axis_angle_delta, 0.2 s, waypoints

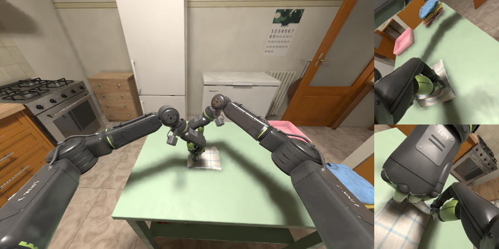R 572 -26 883, 1 -2 -100, 2 100 -2, 0, tips 16 39 125, 22 51 126, 7 51 126, -13 47 122, -28 49 109. L 471 -24 882, 0 2 -100, -5 100 2, 0, tips 14 -43 125, 21 -49 125, 5 -52 126, -12 -47 122, -28 -48 109. Base. Camera 112 2 1309, 81 2 -58, 2 -100 0

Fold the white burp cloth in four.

right position: 0.1 -2.2 -0.7; rotation: -0.71 0.55 0.45 0.2; thumb: 0.5 4.3 -2.6; index: -0.4 -2.5 -1.3; middle: -0.2 -1.3 -0.7; ring: 0.0 0.0 0.0; little: 0.0 0.0 0.0
left position: 0.0 -2.1 -0.7; rotation: -0.74 -0.67 -0.05 0.2; thumb: 0.7 -4.2 -2.5; index: -0.3 2.3 -1.2; middle: 0.0 1.4 -0.7; ring: 0.0 0.0 0.0; little: 0.0 -0.1 0.0
base: 0.0 0.0 0.0
